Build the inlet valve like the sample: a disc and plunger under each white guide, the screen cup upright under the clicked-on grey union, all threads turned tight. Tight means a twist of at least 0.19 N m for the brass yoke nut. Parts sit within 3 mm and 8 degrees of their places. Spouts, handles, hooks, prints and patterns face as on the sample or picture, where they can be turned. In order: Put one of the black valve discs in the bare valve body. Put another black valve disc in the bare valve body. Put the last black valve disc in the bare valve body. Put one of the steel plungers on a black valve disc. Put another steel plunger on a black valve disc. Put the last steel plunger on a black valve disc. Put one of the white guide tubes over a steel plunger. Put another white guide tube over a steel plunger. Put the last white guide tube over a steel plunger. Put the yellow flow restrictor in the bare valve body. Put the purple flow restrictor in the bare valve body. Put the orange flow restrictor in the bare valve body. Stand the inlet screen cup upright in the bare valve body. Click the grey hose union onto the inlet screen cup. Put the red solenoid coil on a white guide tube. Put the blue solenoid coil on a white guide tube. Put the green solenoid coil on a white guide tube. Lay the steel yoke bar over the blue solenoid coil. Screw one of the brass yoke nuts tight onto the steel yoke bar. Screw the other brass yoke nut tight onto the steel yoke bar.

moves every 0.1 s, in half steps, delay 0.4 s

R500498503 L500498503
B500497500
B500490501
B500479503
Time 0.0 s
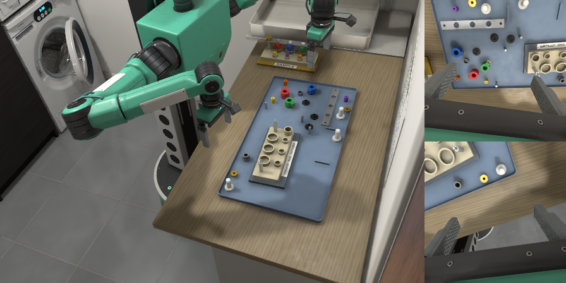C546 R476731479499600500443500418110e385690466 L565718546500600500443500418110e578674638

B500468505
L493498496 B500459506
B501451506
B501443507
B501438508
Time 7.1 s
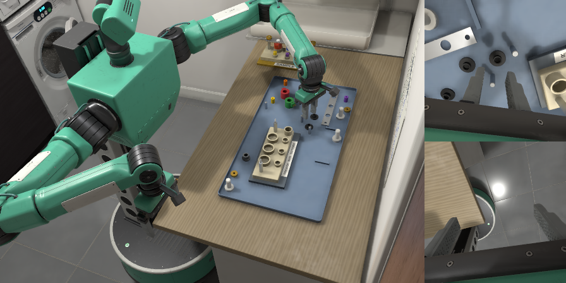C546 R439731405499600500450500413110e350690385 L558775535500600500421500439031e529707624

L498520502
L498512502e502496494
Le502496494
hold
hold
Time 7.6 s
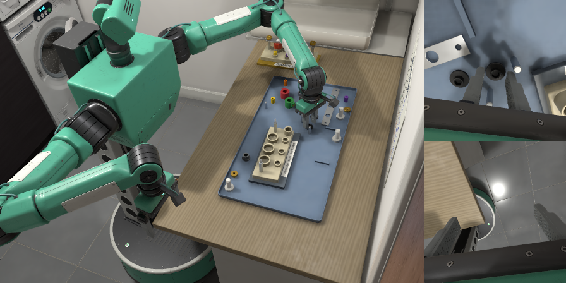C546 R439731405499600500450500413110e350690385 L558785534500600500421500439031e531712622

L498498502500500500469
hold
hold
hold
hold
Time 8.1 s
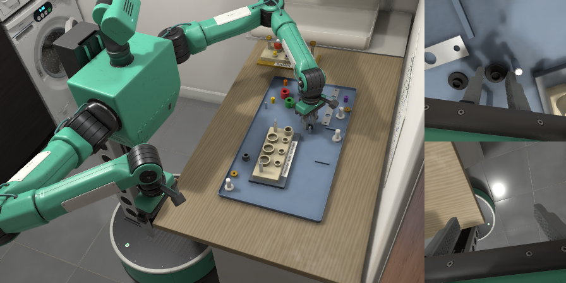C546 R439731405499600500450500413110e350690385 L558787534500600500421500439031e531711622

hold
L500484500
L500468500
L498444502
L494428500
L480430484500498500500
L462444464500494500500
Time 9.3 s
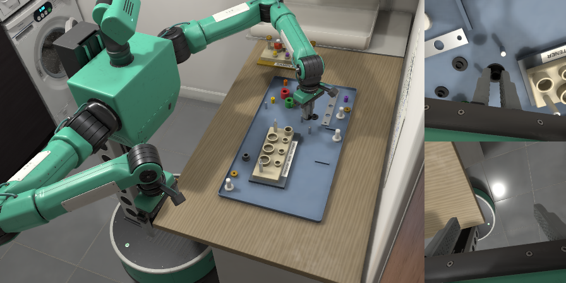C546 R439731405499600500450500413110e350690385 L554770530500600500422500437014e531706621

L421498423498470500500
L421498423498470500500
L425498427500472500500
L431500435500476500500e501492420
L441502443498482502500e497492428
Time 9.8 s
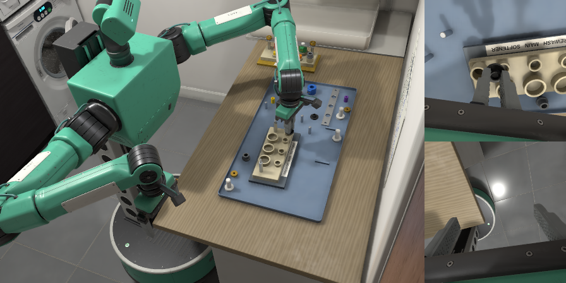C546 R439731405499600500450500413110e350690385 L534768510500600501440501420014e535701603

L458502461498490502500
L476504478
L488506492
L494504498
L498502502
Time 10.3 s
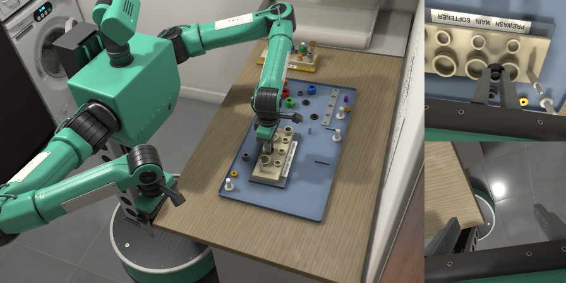C546 R439731405499600500450500413110e350690385 L515768491500600500460500408014e536699581

hold
hold
hold
hold
hold
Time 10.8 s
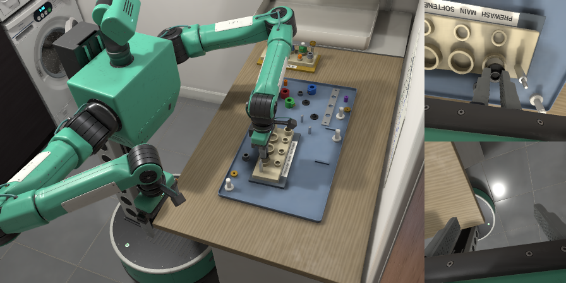C546 R439731405499600500450500413110e350690385 L512770487500600500462500408014e535700577

hold
L500498504
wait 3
L498506502500500498500
L498512504
L498518504
L498520502
L498518502
L500514502
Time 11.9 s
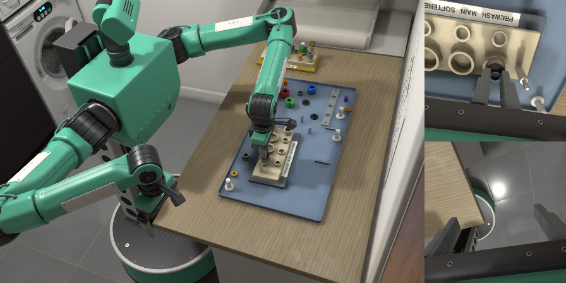C546 R439731405499600500450500413110e350690385 L512771488501600500462500408014e536700577

L500510504
L500506504
hold
hold
L500500502500500500510
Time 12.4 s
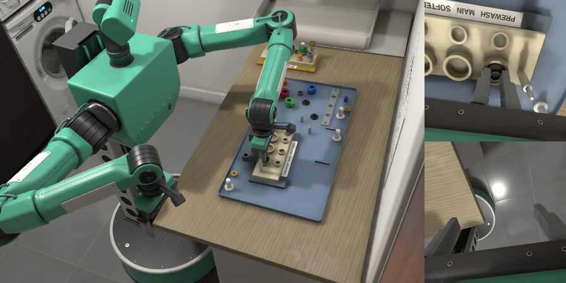C546 R439731405499600500450500413110e350690385 L512775488501600500462500408014e536702576

L500500502500500500508
hold
hold
hold
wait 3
L500492504
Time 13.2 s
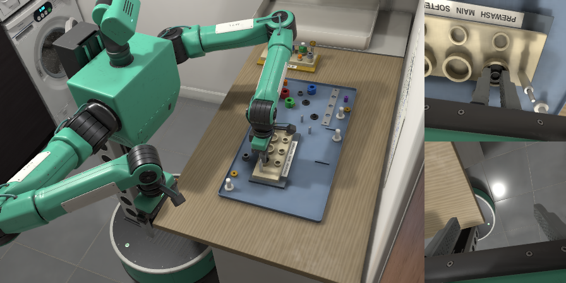C546 R439731405499600500450500413110e350690385 L512776488500600500462500408022e536703576

L504480508
L518470522500500498509
L537468546
L557474569
L571488583e499500594
L575496589e495506598
L575498587500500502500e491508592
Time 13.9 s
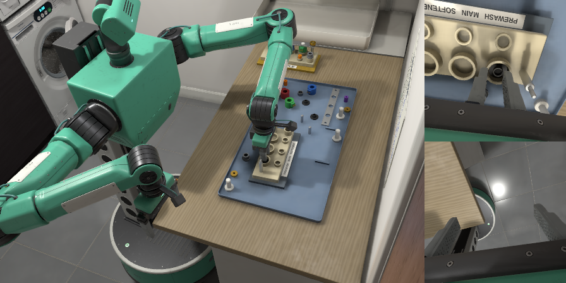C546 R439731405499600500450500413110e350690385 L513773489501600500462501408022e536701579

L575500587e487510584
L577500587e483508580
L575500587e481510574
L575498585e479508570
L575504585
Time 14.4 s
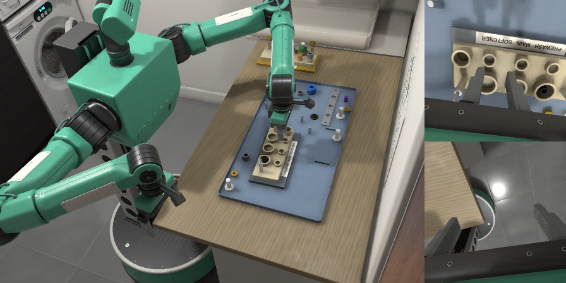C546 R439731405499600500450500413110e350690385 L532769510500600500462500408031e535701603

R498498502 L573512585
L565526577
L553540563
L537544542
L520538522
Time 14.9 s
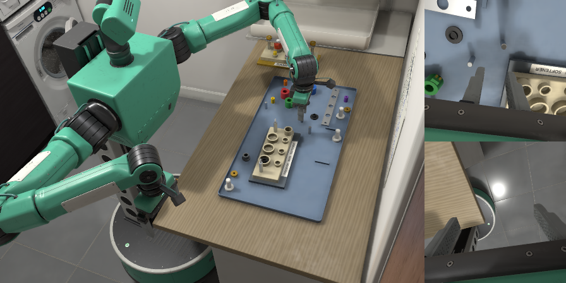C546 R439731405499600500450500413110e350690385 L552770533500600500462500408031e529704623

L506524508
L500512502
L498504500
hold
hold
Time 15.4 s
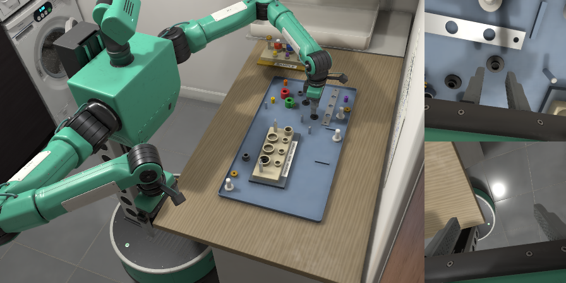C546 R439731405499600500450500413110e350690385 L565780547500600500462500408031e526710631

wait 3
L498498500
hold
L498498500
hold
hold
L498506500
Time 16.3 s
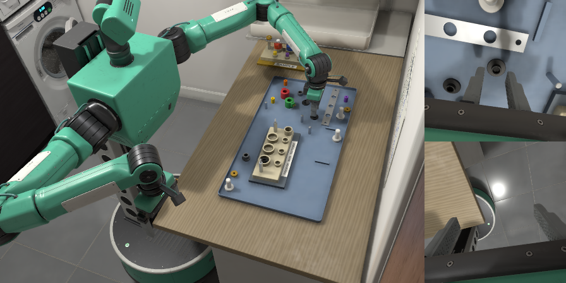C546 R439731405499600500450500413110e350690385 L565782547500600500462501408031e527710631

L498514498e504500492
L498518500e504502492
L500516502e502502496
L498512502
L498506500
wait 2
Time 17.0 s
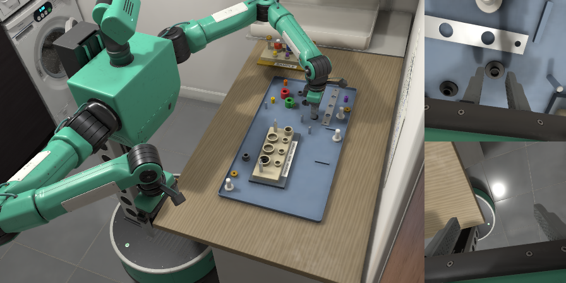C546 R439731405499600500450500413110e350690385 L565784547500600500462501408031e527710630

L500498502500498500468
hold
hold
hold
hold
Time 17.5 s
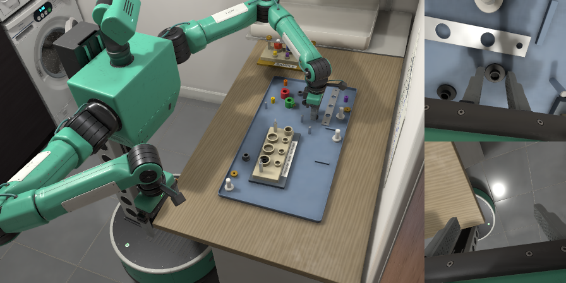C546 R439731405499600500450500413110e350690385 L565786547500600500462501408031e527711630

hold
L496486500
L494472498
L486450490
L476436480
L460436464
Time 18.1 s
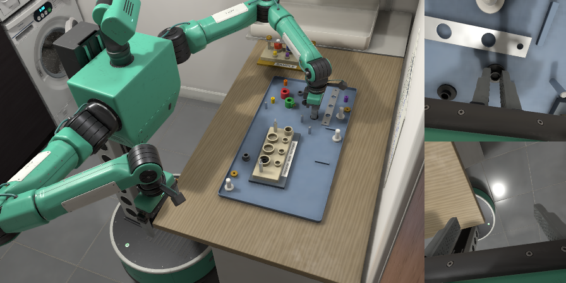C546 R439731405499600500450500413110e350690385 L565786547500600501463501407014e527711630

L445446451
L433460439e514478462
L427474431e519478448
L423484429e519480444
L421490429
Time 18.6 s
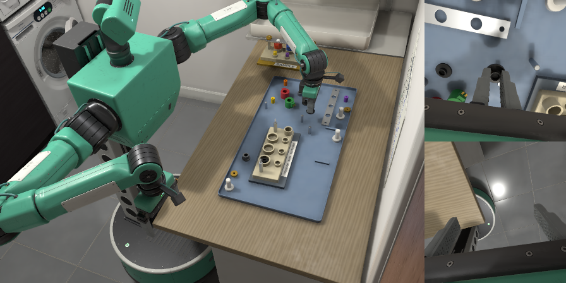C546 R439731405499600500450500413110e350690385 L559773541500600500463500407014e527707629

L421494429
L421496427
L423498427
L425500431e513490420
L435506441e509492426
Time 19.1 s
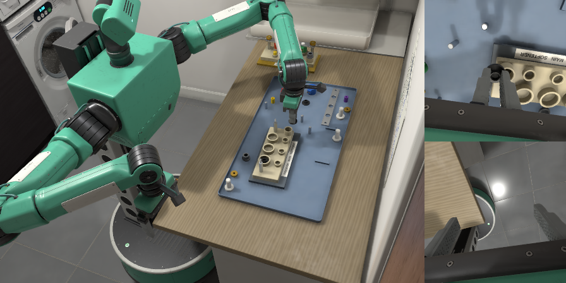C546 R439731405499600500450500413110e350690385 L539767522501600501463501407014e532702617

L447512453e507500440
L464516470
L480514486
L492510496
L498506502
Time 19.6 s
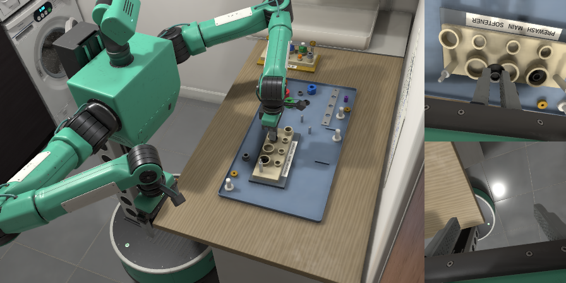C546 R439731405499600500450500413110e350690385 L522768505501600501463501407014e535699597

L500504502
hold
hold
hold
hold
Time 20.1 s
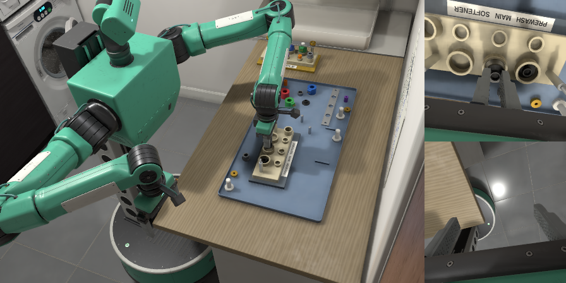C546 R439731405499600500450500413110e350690385 L517771501500600500463500407014e536701591

L500498504
hold
L500498504
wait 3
L500506502
L500512502500502498500
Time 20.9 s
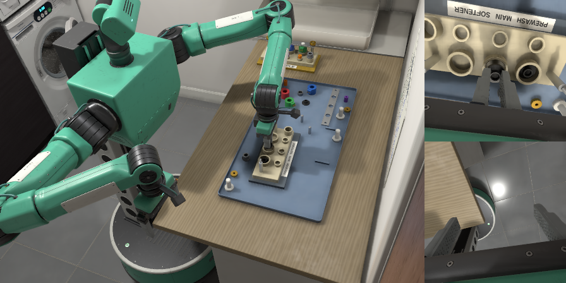C546 R439731405499600500450500413110e350690385 L517772501500600500463500407014e536701591

L500516504
L498514502
L498512502
L500508502
hold
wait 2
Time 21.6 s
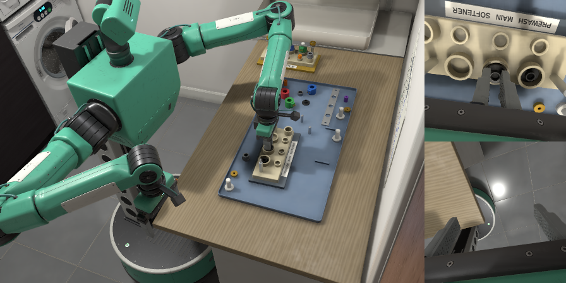C546 R439731405499600500450500413110e350690385 L517775501501600500462501408014e536702591

L498498502500498500510
L498498502500498500508
L500500502500500500500
hold
L500492504
L500478504
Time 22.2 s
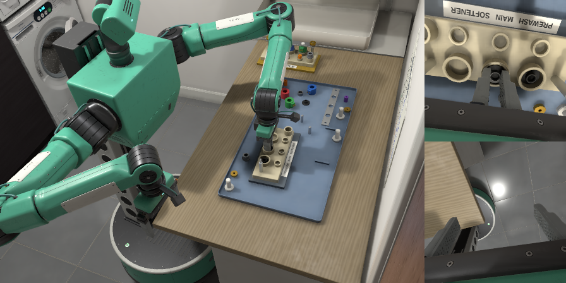C546 R439731405499600500450500413110e350690385 L517776501501600500462501407020e536703590

L504458510
L510438520
L520436538e491470544
L533446554e489478562
L545464573500500500508e487494578
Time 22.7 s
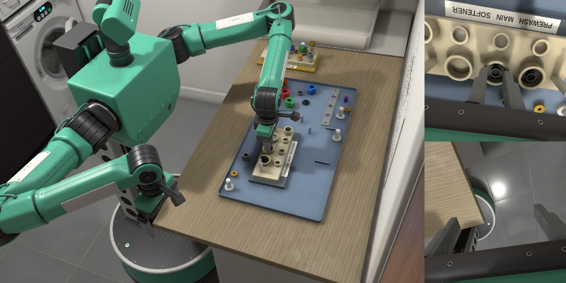C546 R439731405499600500450500413110e350690385 L517774501501600500462501407022e536702591

L553482587e483506592
L559500597e479514596
L561512599e475522594
L559520597e473526584
L559526595e469524582
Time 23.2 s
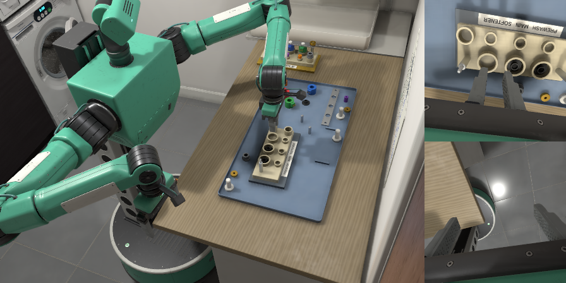C546 R439731405499600500450500413110e350690385 L524760512501600500462500407028e534697605

L559528593500500500500
L559528593
L557528593
L557532593
L553538585
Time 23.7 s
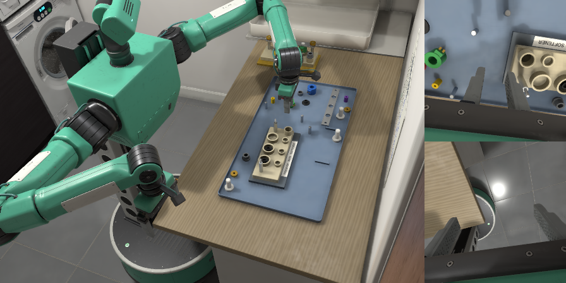C546 R439731405499600500450500413110e350690385 L540764537501600500462500407030e526702630

L545546571e478512532
L531544550e486510520
L516534526e496510506
L504524510
L500512502500500500500
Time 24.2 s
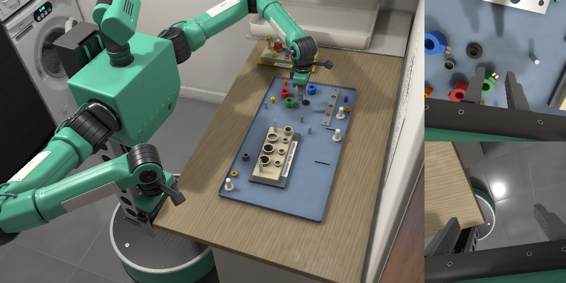C546 R439731405499600500450500413110e350690385 L556773562500600500462500407030e517709647

L498506502
hold
L498498500
hold
hold
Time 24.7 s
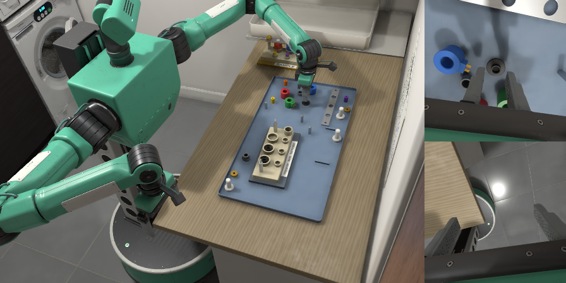C546 R439731405499600500450500413110e350690385 L561781569500600500462500407030e515711649

hold
hold
L498498500
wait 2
L498498500
hold
L498500500
L498506500
L500512500
L500516502
L498516502
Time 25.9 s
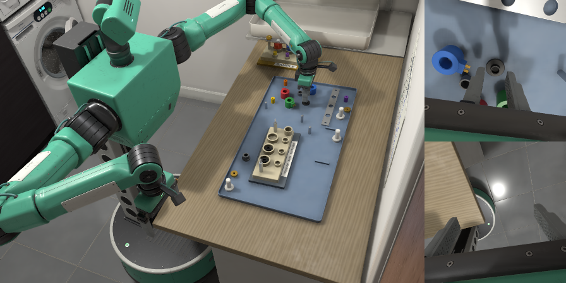C546 R439731405499600500450500413110e350690385 L560782569500600500462500407030e515712649

L498512500
L498506500
hold
hold
L498498502500500500469
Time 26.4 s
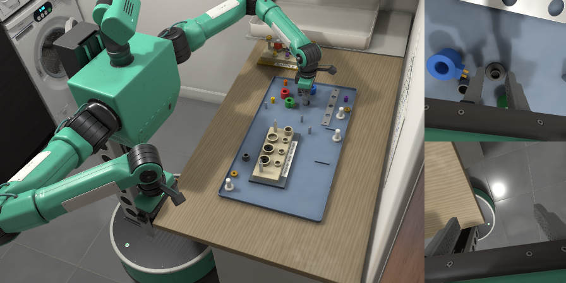C546 R439731405499600500450500413110e350690385 L561786569500600500462500407030e515712649

hold
hold
hold
hold
hold
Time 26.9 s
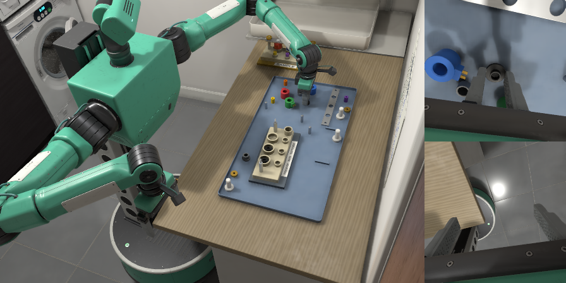C546 R439731405499600500450500413110e350690385 L561786569500600500462500407016e516713649

L496486496
L490472488
L476458470
L461448450
L451440433e522474468
L445440427e529472454
L443442423e531470448
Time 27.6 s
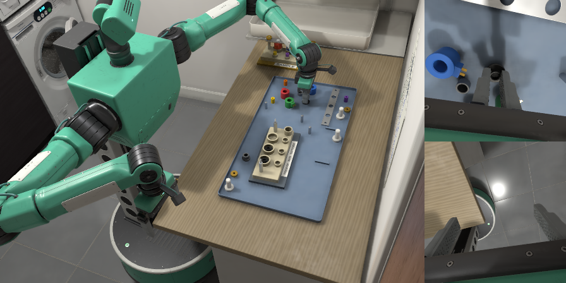C546 R439731405499600500450500413110e350690385 L560784568500600500462500407014e516712648

L443442425
L443440425
L441444425
L441450421
L441458421e527466420
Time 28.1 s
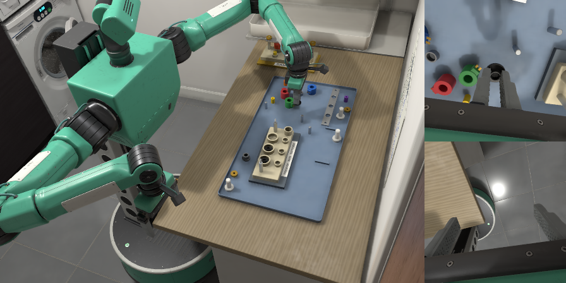C546 R439731405499600500450499414110e350690385 L548769550500600501462501407014e521706640

L443474423e523466422
L449494431500500500500
L459522445
L469542458
L478558472
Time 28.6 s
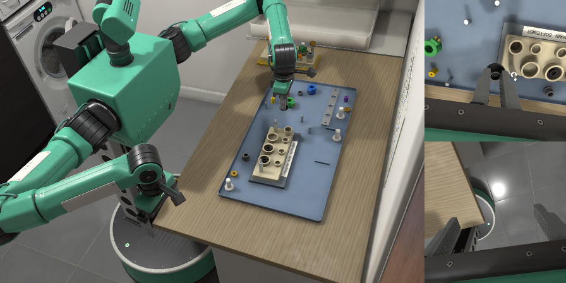C546 R439731405499600500450499413110e350690385 L532755529500600500462500407014e529698622

L486564484
L492552494
L496534500
L498518502
L500508502
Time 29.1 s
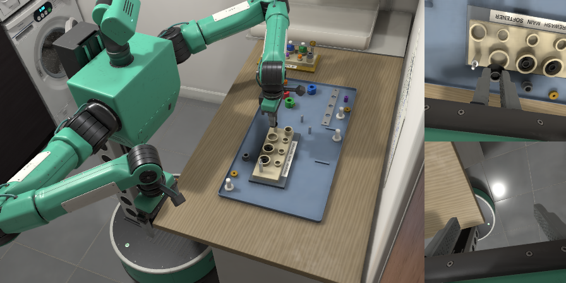C546 R439731405499600500450500413110e350690385 L522762515500600501462501407014e533698607

L500502502
hold
hold
hold
hold
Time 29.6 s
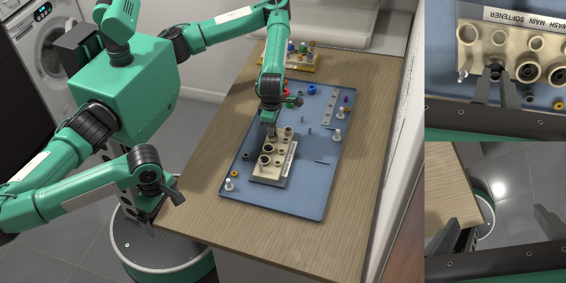C546 R439731405499600500450500413110e350690385 L521771514500600500462500407014e535702605

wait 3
L500506504
L500512504
L500516502498500498500e500500496
L500516502e500500494
L498512502e502508498
L498506502e502510500
Le500500496
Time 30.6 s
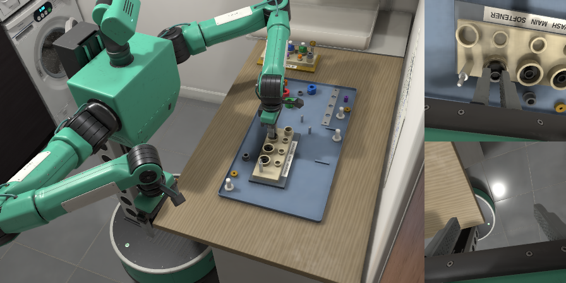C546 R439731405499600500450500413110e350690385 L522773514500600500462500407014e535703605

L500500502
hold
hold
L498500502500500500510
L498500502500500500508
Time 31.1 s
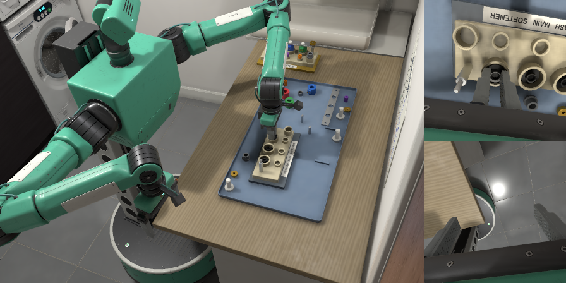C546 R439731405499600500450500413110e350690385 L522776514501600500462500407014e535703605

hold
hold
L500492502
L500478502
L504456504
L512432506
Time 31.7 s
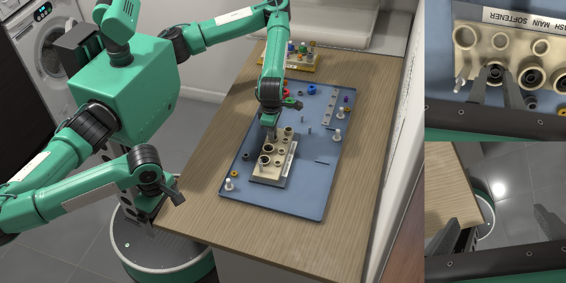C546 R439731405499600500450500413110e350690385 L522776514501600500462500407022e535703605

L526424512
L544436519
L566466525500500502503
L582498529
L592524531e498516520
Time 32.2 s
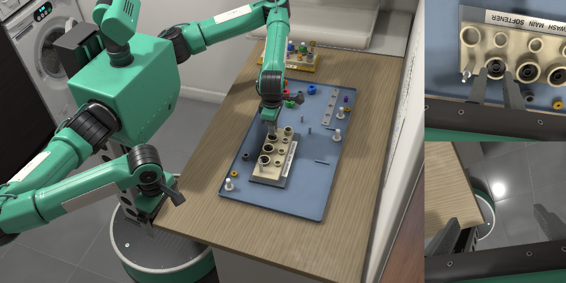C546 R439731405499600500450500413110e350690385 L523767514501600500462500407022e534700607

L594540533e500520512
L584550529e502524508
L568556525
L546550517
L524538510
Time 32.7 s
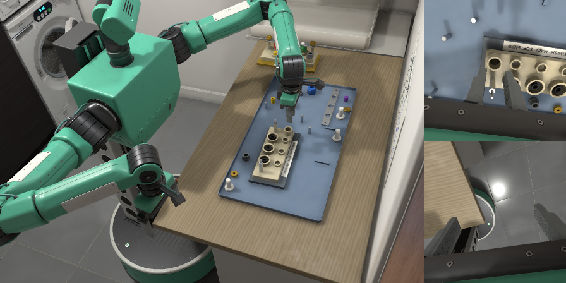C546 R439731405499600500450500413110e350690385 L541761520500600500462500407025e532699614

L508524504
L500512502
hold
L498500502
hold
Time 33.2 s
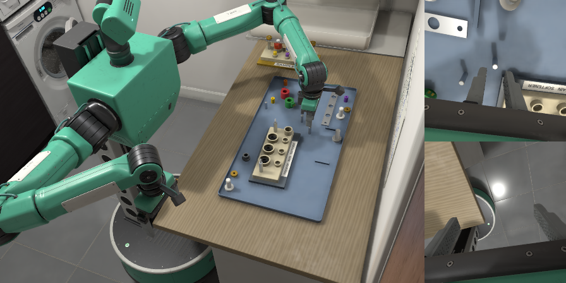C546 R439731405499600500450500414110e350690385 L557774526500600500462500407025e533706615

hold
L498504500
L498512500
L500522500
L500528500
L498524502
L498516502
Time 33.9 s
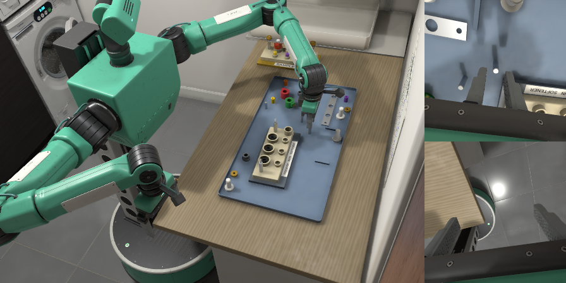C546 R439731405499600500450500413110e350690385 L557777526500600500462500407025e533707615

L498508502
hold
L498500500
L500498500500500500475
L500498502
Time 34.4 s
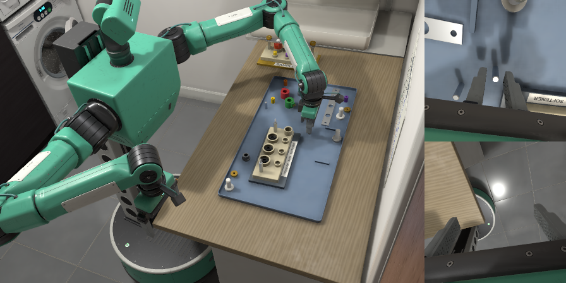C546 R439731405499600500450500413110e350690385 L557783526500600500462500407025e533709615

L498498502
hold
hold
hold
L498486500
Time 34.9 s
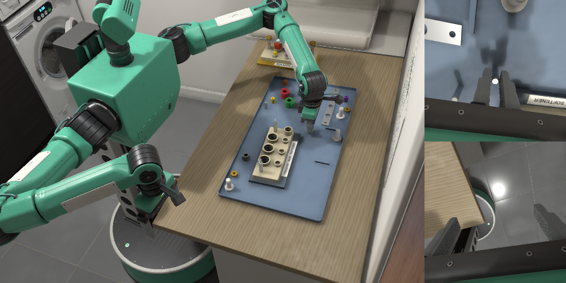C546 R439731405499600500450500413110e350690385 L557783526500600500462500407009e533710614

L494472498
L482452488
L466440476e502470480
L448442459
L433454447
L423470437
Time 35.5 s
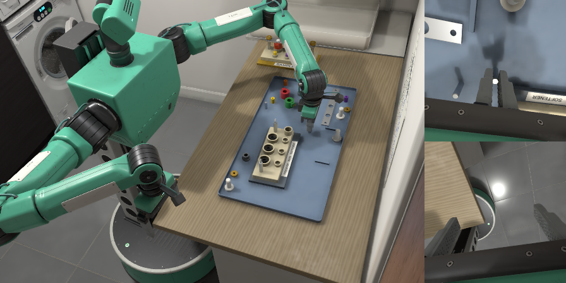C546 R439731405499600500450500413110e350690385 L557781525500600500462500407008e533709615

L419480435
L419486435e509486430
L417488433500500500500e507484426
L417490433e503484420
L419492435
